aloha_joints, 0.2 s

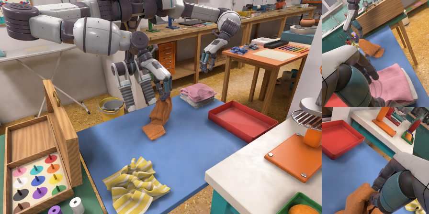R joints 117 60 -111 129 45 -60 74, 618 -180 163, 0 1 -100, 99 17 0, 0, tips 22 51 151, 28 72 155, 6 68 154. L joints 72 71 -58 123 104 -55 -40, 525 198 176, -1 -14 -99, -17 98 -13, 44, tips 21 -26 153, 30 -90 155, 6 -91 155. Torso joints 483. Base. Camera 1302 -621 585, -73 46 -51, 55 83 -5
[1.251, 1.238, -1.011, 2.153, 1.817, -0.958, -0.695, 0.37, 0.021, -0.026, 0.153, 0.030, -0.090, 0.155, 0.006, -0.091, 0.155, 2.049, 1.051, -1.931, 2.251, 0.788, -1.048, 1.292, 0.00, 0.022, 0.051, 0.151, 0.028, 0.072, 0.155, 0.006, 0.068, 0.154, 0.483, 0.000, 0.000, 0.000]

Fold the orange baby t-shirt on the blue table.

[1.252, 1.239, -1.010, 2.155, 1.817, -0.959, -0.694, 0.38, 0.021, -0.025, 0.153, 0.030, -0.090, 0.155, 0.006, -0.091, 0.155, 2.063, 1.085, -1.959, 2.263, 0.778, -1.023, 1.277, 0.00, 0.026, 0.080, 0.137, 0.029, 0.048, 0.145, 0.007, 0.059, 0.149, 0.483, 0.000, 0.000, 0.000]
